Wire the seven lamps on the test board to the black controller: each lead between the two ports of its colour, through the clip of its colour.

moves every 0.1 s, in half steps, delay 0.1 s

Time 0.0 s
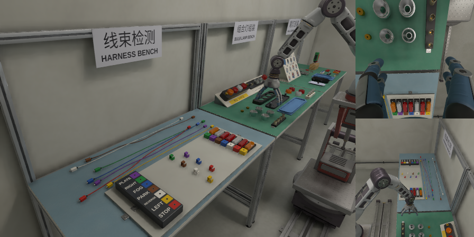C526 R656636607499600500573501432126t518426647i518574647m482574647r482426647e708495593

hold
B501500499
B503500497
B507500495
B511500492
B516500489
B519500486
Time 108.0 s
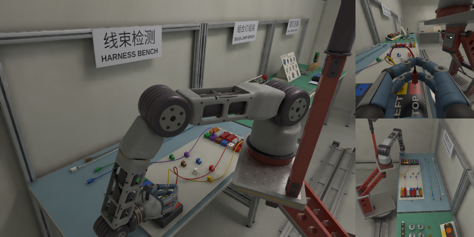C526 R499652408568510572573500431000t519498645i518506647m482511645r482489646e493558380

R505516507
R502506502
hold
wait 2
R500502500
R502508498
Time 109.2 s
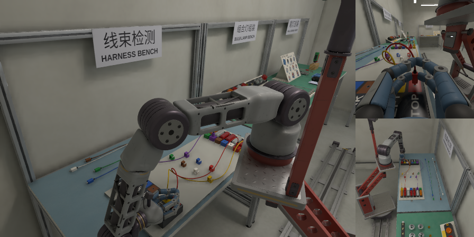C526 R500657409569505573573500431000t519498645i518506647m482511645r482489646e492568380

R500508500
R498506500
R496506497
R496510499
R498512500
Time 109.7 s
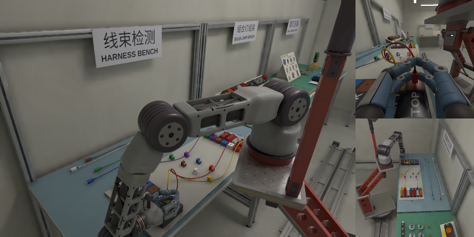C526 R500659409569505573573500431000t519498645i518506647m482511645r482489646e492569381

R500514500
R500516500
R500514500
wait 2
R500504500t500537469i500446444m500448453r500552453
R500502500t500523483i500460468m500461473r500539473
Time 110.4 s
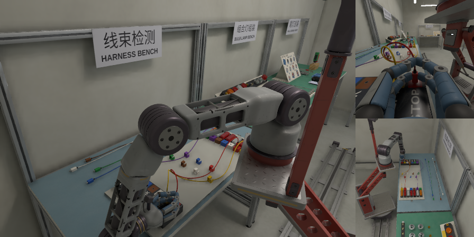C526 R500660409569505573573500431000t519498645i518506647m482511645r482489646e492572381

Rt500500498i500491493m500488495r500512495
R498500498t499487501i500509499m500504501r500496501
R493492493495500507500t499487502i500510500m500505501r500496501
R486480485487500514500t499492502i500506501m500500501r500500501
R479460482476502522500t500496501i500505501m500502500r500498500
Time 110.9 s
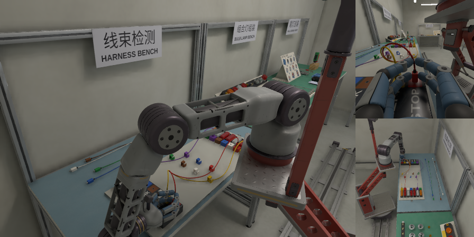C526 R500660409568507573573500431007t518487646i518510646m482515646r482485647e492570380

R476442486469508529500t500498500i500504500m500502500r500498500
R483424503466516535500
R496416524467526537500
R505410541469532537500
R508410548473534538500
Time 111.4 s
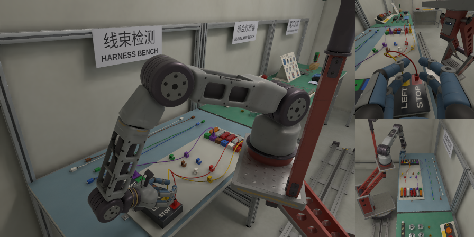C526 R496646408569542559565500424018t518483647i518516646m482517647r482483647e494536388

R511414555475536538500
R514420561480538537500
R515432569484540534500
R518446576488544533500
R518462586493548529500
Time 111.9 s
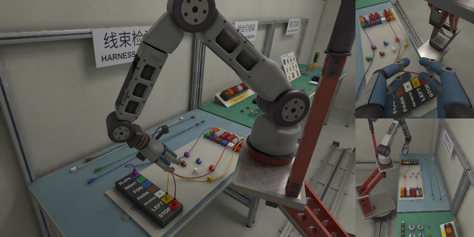C526 R499625422562574525537500407018t518483647i518517646m482517647r482483647e509499414

R521472593496550526500
R522484597498550522500
R523492601501552520500
R523500603501554518500
R525504606503554517500
